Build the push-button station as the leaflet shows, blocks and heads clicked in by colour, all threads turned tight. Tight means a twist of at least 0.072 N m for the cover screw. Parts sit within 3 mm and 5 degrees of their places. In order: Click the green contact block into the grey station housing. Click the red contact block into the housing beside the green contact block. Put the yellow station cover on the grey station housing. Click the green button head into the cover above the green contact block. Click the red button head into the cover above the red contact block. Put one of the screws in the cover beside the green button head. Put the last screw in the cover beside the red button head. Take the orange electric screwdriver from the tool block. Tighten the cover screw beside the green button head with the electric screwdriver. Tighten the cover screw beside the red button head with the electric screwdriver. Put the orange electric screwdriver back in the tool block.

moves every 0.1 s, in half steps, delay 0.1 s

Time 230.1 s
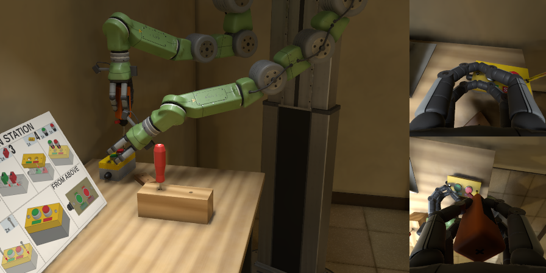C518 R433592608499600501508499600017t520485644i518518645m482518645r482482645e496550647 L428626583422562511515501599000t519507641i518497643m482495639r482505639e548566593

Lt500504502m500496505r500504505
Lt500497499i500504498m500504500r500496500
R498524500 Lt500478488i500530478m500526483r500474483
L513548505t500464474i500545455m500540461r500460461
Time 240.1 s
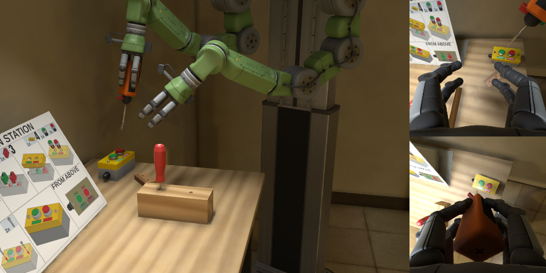C518 R443568594480596482495517598017t520485644i518517645m482518645r482482645e503551647 L463588563428569496511517598059t518538647i518463647m482463647r482537647e575570595

R559438422478480518500 L584436440480494486500
R559444420483480513500 L584442438480494486500
R560446418488480508500 L584444438483494484500
R563450415493478503500 L587444436483492484500
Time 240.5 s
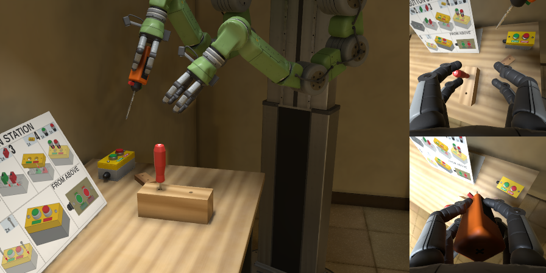C518 R456556575472589465477529593017t520485644i518517645m482518645r482482645e507553643 L482575549435574483510530595058t518537647i518463647m482463647r482537647e580567593

R563454413496478499500 L589446435481492484500
R565458413500478498500 L591452435481492484500
R565462413507478495500 L591454435481492482500
R566466409514478493500 L593456435483492482500
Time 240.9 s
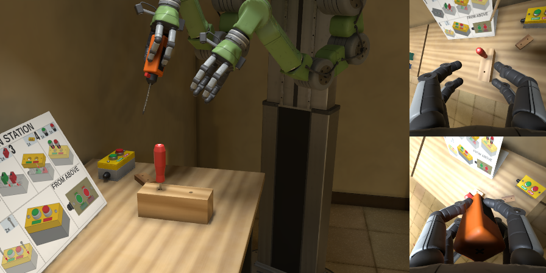C518 R469546555479589460462530588017t520485644i518517645m482518645r482482645e507546631 L501564534445578469508542591058t518537647i518463647m482463647r482537647e584562591

R562474409520480490500 L591460435483492482500
R559484412527480489500 L584468440485492485500
R553490421533482488500 L577472444486492487500
R550504427535484489500 L579474445487492485500
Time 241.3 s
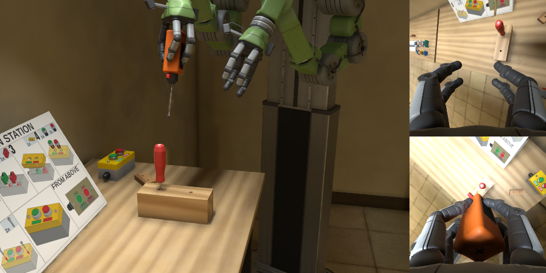C518 R483543535491597476451517585017t520485644i518517645m482518645r482482645e508528614 L520556520456579457508551586058t518537647i518463647m482463647r482537647e587558589

R547530430535484489500 L586476440485490485500
R540562445528486492500e504466423 L591476437485490485500
R522590472515494495500 L593480435485490485500
R507608495 L585484442487490485500
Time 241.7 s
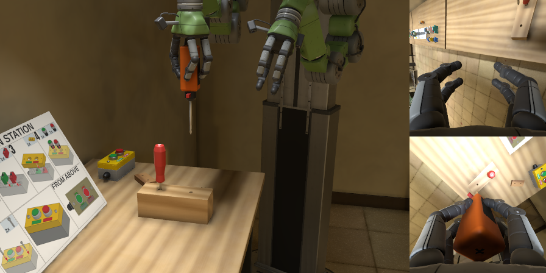C518 R492553521499600500442500582017t520485644i518517645m482518645r482482645e509513595 L539551505468578447509559580058t518537647i518463647m482463647r482537647e590556585

R498616508 L568486457490492488500
R496606511498500500500 L544488472493496493500
R494584509 L519494490495498495500
R497560505
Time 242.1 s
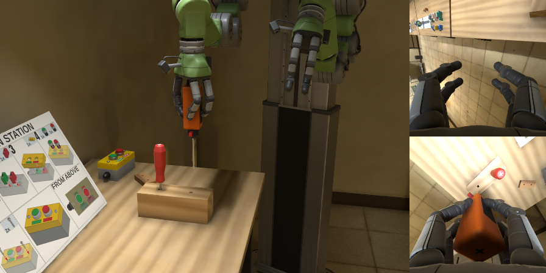C518 R493576521500600500442500582017t520485644i518517645m482518645r482482645e509530595 L553549496476577440510563577058t518537647i518463647m482463647r482537647e592556581

R499536504
R501520504
R499508504
R499500504 L501498504
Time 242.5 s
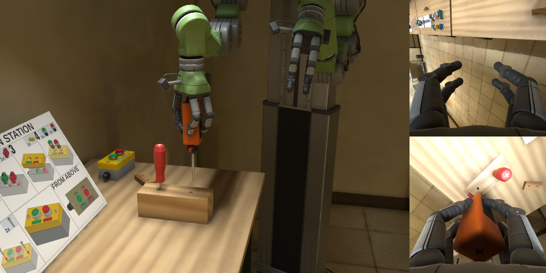C518 R492585521500600500442500582017t520485644i518517645m482518645r482482645e509536596 L552549495477576440510563577058t518537647i518463647m482463647r482537647e592556581

hold
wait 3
R499496506 L499498504
R496496507 L497498505
L496498507
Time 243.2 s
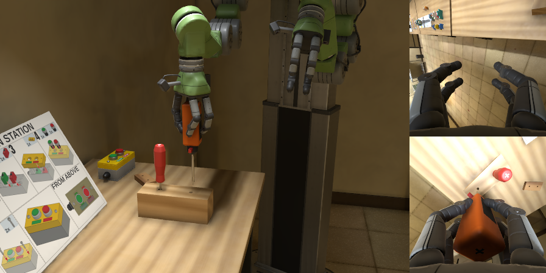C518 R492585521500600500442500582017t520485644i518517645m482518645r482482645e509537596 L552549495477576440510563577058t518537647i518463647m482463647r482537647e592556581

hold
hold
hold
R498506502
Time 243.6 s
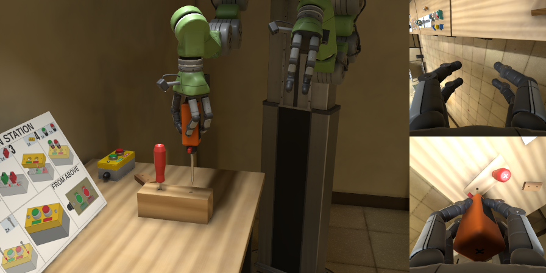C518 R492585522500600500442500582017t520485644i518517645m482518645r482482645e509537596 L552549496477576440510564577058t518537647i518463647m482463647r482537647e592556582

R496516499
R496522499502500502500
R496524499
R500530502
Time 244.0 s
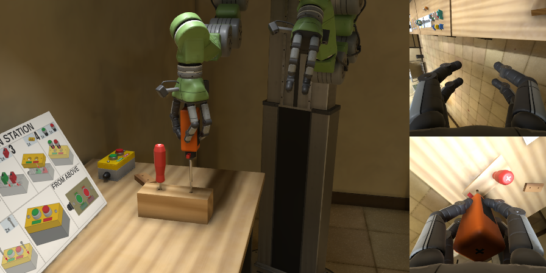C518 R491589521499600501442499582017t520485644i518517645m482518645r482482645e509538595 L552549496477576440510563577058t518537647i518463647m482463647r482537647e592556582

R499532504
R501540504i500446453m500446454
R501546504
R499544504
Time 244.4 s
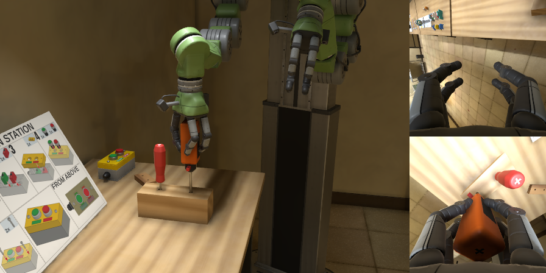C518 R491598520499600501442498582017t520485644i518517645m482518645r482482645e509541595 L552549496477576440510564577058t518537647i518463647m482463647r482537647e592556582

R499534504
R501522504
R501510504
hold
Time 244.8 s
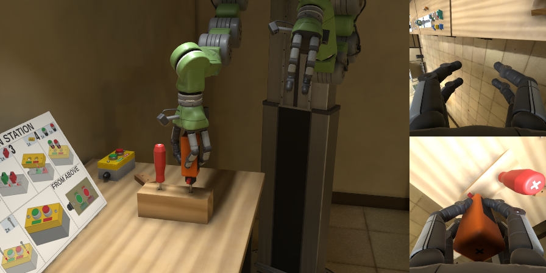C518 R491606520499600501442498582017t520485644i518517645m482518645r482482645e509545596 L552549496477576440510563577058t518537647i518463647m482463647r482537647e592556582

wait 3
R499498504t499522489i500466482m500466482r500532483
Rt500501500i500499500m500499500r500501500
Rt500499500i500501500m500501500r500499500
Rt500499500i500501500m500501500r500499500
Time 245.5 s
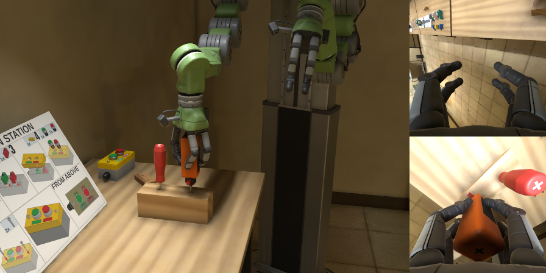C518 R491606520499600501442499582018t520484645i518518646m482519646r482481645e509545596 L552549496477576440510563577058t518537647i518463647m482463647r482537647e592556582

Rt500499500i500501500m500501500r500499500
Rt500498500i500501500m500502500r500498500
Rt499490500i500510500m500509500r500491500
Rt498486501i500513500m500512500r500488501
Rt498488501m500510500r500489501
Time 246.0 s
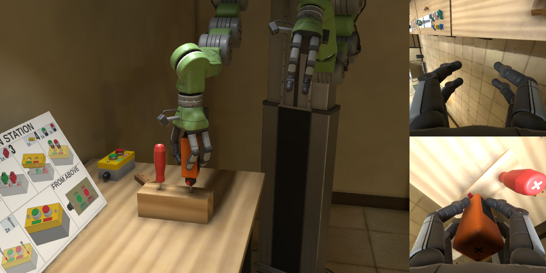C518 R491606521499600501442499582032t520476645i518524646m482525646r482475646e509545596 L552549496477576440510564577058t518537647i518463647m482463647r482537647e592556582

Rt499495501i500505500m500504500r500495501
Ri500500501r500499500
Ri500499500r500501500
hold
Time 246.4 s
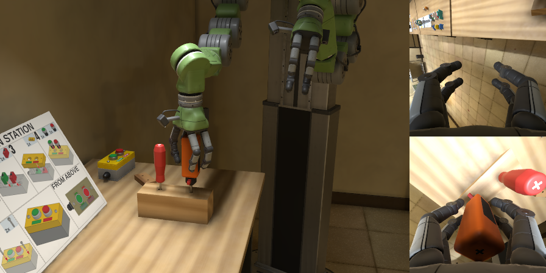C518 R491606521499600501442499582048t518468646i518532647m482532646r482468647e509545596 L552549496477576440510564577058t518537647i518463647m482463647r482537647e592556582

hold
hold
R500478502
R500458502
R499440504
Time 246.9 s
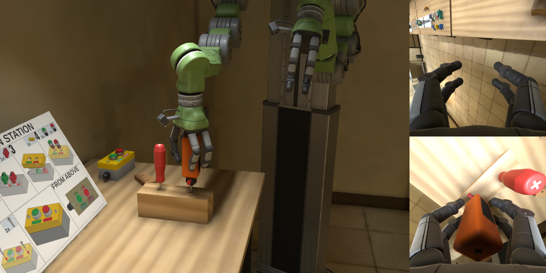C518 R491604520499600501442499582047t518469646i518531646m482532646r482469647e509545596 L552549496477576440510563577058t518537647i518463647m482463647r482537647e592556582

R501430506
R501424504
R499422506t500497500i500503500m500503500r500497500
R492412511500502502500t500494500i500506500m500505500r500494500
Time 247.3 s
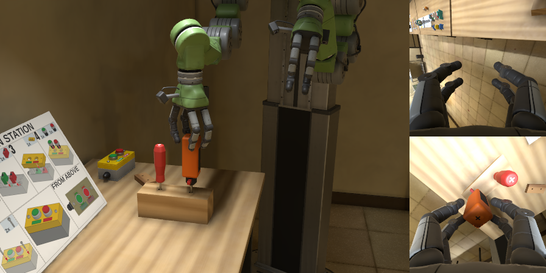C518 R491590520499600500442499582047t518469646i518531646m482532646r482469647e509539595 L552549496477576440510564577058t518537647i518463647m482463647r482537647e592556582

R481406523497506504500
R462410545490516508500
R445418566485524513500
R437424577485526515500
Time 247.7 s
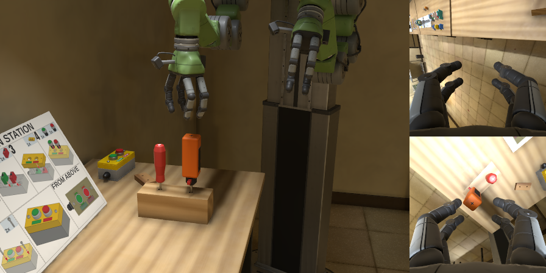C518 R487571525495600496447500585058t518463646i518536646m482536646r482463647e508532599 L552549496477576440510563577058t518537647i518463647m482463647r482537647e592556582

R433428578485526515500
R430434580481528514500
R428444581478530516500e493498572 Le498502498
R423452584478532516500e493508574
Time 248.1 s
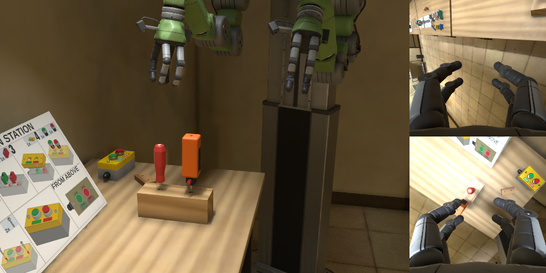C518 R472555541482597484465509593058t518463646i518537646m482536646r482463647e506533614 L552549496477576440510564577058t518537647i518463647m482463647r482537647e592556582

R423462588476532516500
R420474592472530515500
R417484593470530514500
R419500594471530512500
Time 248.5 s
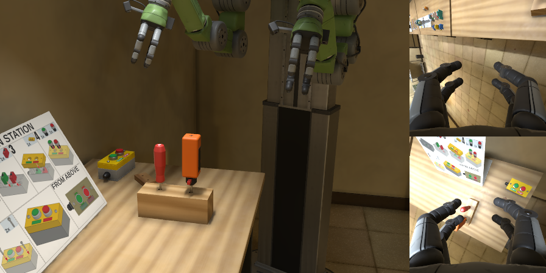C518 R455546559466590471485525596058t518463646i518537646m482536646r482463647e505539629 L552549496477576440510563577058t518537647i518463647m482463647r482537647e591557581

R422510590471526510500
R436510573476520509500
R455508552482516507500
R478504526491510504500
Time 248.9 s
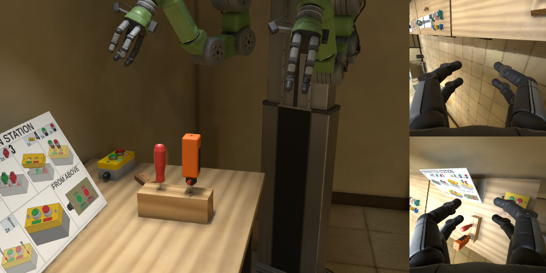C518 R438546578453579460500545589058t518463646i518537646m482536646r482463647e504553641 L552549496477576440510564577058t518537647i518463647m482463647r482537647e591557581

hold
hold
hold
R502498502
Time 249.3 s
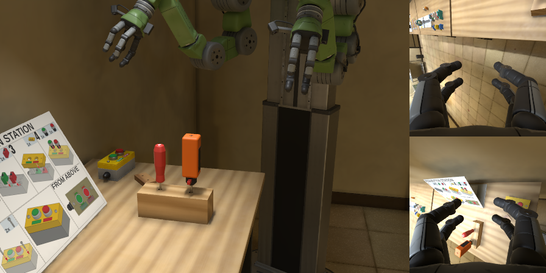C518 R435547581450576459503549587058t518463646i518537646m482536646r482463647e504556643 L552549496477576440510564577058t518537647i518463647m482463647r482537647e591557581

hold
hold
hold
hold
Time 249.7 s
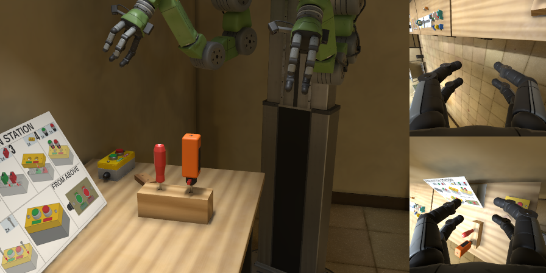C518 R435547581450576459503548587058t518463646i518537646m482536646r482463647e504556643 L552549496477576440510564577058t518537647i518463647m482463647r482537647e591557581

hold
hold
hold
hold
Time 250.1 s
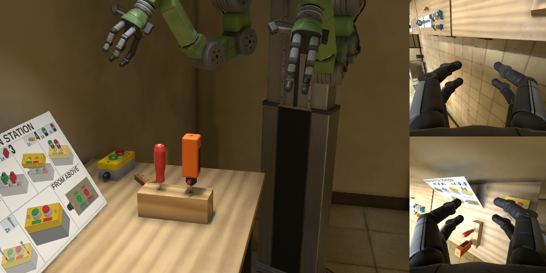C518 R435547581450576459503548587058t518463646i518537646m482536646r482463647e504556643 L552549496477576440510564577058t518537647i518463647m482463647r482537647e591557581

done
